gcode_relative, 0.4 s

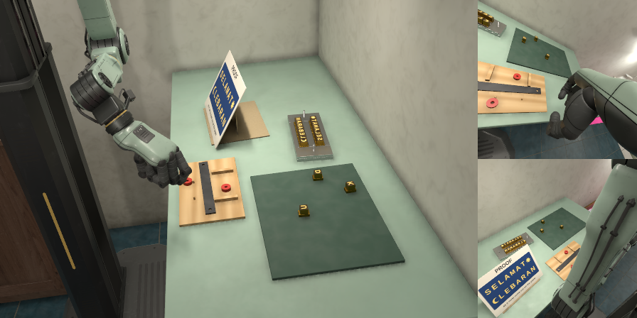R 196 -242 114, 0 0 -100, 84 -54 0, 21, tips 22 28 129, 23 84 130, 7 53 89, -13 48 80. Base. Camera 299 -1128 757, 7 82 -56, 99 -14 -8

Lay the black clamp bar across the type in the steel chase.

M100 (base) -26.0 -2.6 11.8
